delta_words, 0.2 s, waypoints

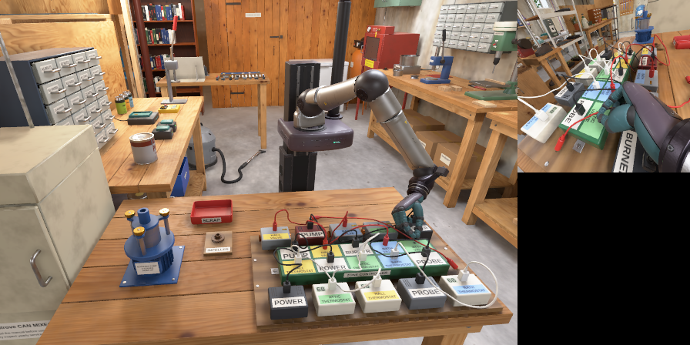R 464 591 740, 7 66 -75, -99 -7 -16, 0, tips 16 42 122, 17 53 124, 6 43 71, -10 41 63, -21 39 58. Base. Camera 670, -1 45 89, 100 1 0

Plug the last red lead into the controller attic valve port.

R up 1 away 1 open 12t498486502i498512502m500500502r500500501l500500501 B500500500
